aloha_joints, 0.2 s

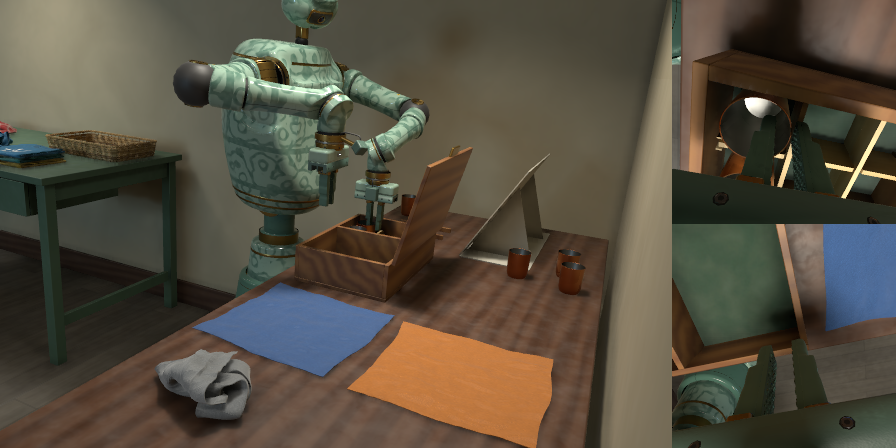R joints 109 87 -112 129 118 -100 75, 327 -380 204, -1 2 -100, -4 -100 -2, 16. L joints 81 -4 -106 89 -131 90 159, 345 -85 76, 0 0 -100, 100 -3 0, 16. Torso joints 385. Base. Camera 846 -1551 516, -37 89 -28, 91 40 7
[1.414, -0.065, -1.846, 1.561, -2.284, 1.568, 2.772, 0.14, 1.905, 1.518, -1.949, 2.247, 2.055, -1.751, 1.308, 0.14, 0.385, 0.000, 0.000, 0.000]

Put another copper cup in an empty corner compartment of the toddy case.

[1.440, -0.061, -1.830, 1.583, -2.270, 1.589, 2.771, 0.14, 1.905, 1.518, -1.949, 2.247, 2.055, -1.751, 1.308, 0.14, 0.385, 0.000, 0.000, 0.000]
